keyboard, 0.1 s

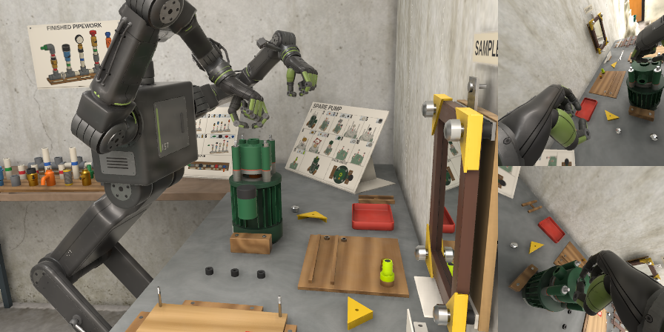R -9 201 1142, -3 97 -23, 98 -1 -19, 2, tips 18 36 106, 19 60 108, 7 45 63, -10 43 56, -22 42 51. L 143 149 1369, -9 97 -24, -57 15 81, 8, tips 18 -30 106, 18 -64 108, 6 -44 74, -10 -40 66, -22 -39 60. Base. Camera 487, -1 25 97, 100 5 0

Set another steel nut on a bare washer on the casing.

R> a3 f5 w2 x2
